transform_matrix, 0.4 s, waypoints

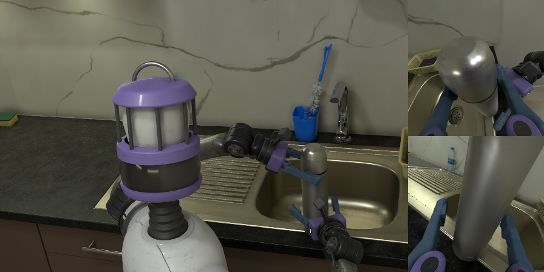R 516 205 938, 29 95 -8, 96 -29 0, 100. L 519 199 1052, 71 -57 -41, -63 -78 0, 65. Camera -244 -883 1900, 35 81 -48, 89 -45 -11
right matrix: 0.023 0.957 0.291 0.516 0.081 -0.292 0.953 0.205 0.996 0.001 -0.084 0.938; gripper: 0.100
left matrix: 0.319 -0.631 0.707 0.519 -0.262 -0.775 -0.574 0.199 0.911 -0.003 -0.413 1.052; gripper: 0.065

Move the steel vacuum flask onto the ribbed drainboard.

right matrix: 0.024 0.956 0.292 0.517 0.091 -0.293 0.952 0.206 0.996 0.004 -0.094 0.937; gripper: 0.060
left matrix: 0.318 -0.631 0.707 0.519 -0.263 -0.775 -0.574 0.199 0.911 -0.004 -0.413 1.053; gripper: 0.027
